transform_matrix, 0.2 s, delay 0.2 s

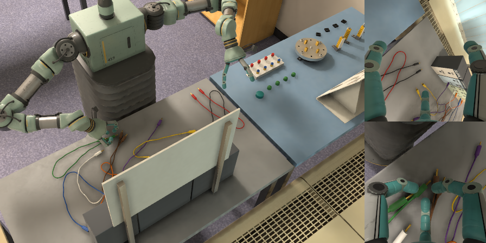R 300 -175 874, 2 57 -82, 88 37 28, 27, tips 0 -22 132, 18 11 133, -18 11 132. L 509 380 1099, 73 -9 -67, 67 -7 74, 142, tips 0 82 147, 71 -41 147, -71 -41 147. Base. Camera 1300 -538 2317, -49 37 -79, 57 82 3
right matrix: -0.466 0.884 0.022 0.300 0.730 0.370 0.575 -0.175 0.500 0.284 -0.818 0.874; gripper: 0.027; thumb: 0.000 -0.022 0.132; index: 0.018 0.011 0.133; middle: -0.018 0.011 0.132
left matrix: 0.108 0.671 0.733 0.509 0.994 -0.065 -0.087 0.380 -0.011 0.738 -0.674 1.099; gripper: 0.142; thumb: 0.000 0.082 0.147; index: 0.071 -0.041 0.147; middle: -0.071 -0.041 0.147
base: 0.000 0.000 0.000

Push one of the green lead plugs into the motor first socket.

right matrix: -0.487 0.873 0.013 0.304 0.718 0.392 0.575 -0.174 0.497 0.290 -0.818 0.856
left matrix: 0.108 0.671 0.733 0.509 0.994 -0.065 -0.087 0.380 -0.011 0.739 -0.674 1.099
